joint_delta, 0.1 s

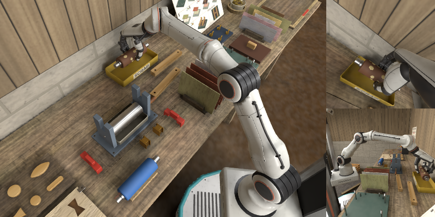R joints 49 43 55 1 51 -34, 637 -583 106, 4 -2 -100, 82 -57 5, 50, tips 22 32 176, 34 103 178, 9 103 178, -15 60 80, -31 60 72. Torso joints 380. Base. Camera 449 299 915, 1 -58 -82, -99 -9 5

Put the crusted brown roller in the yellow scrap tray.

R501503513515471501485t502526493i498486497m500486496r500500500l501500500
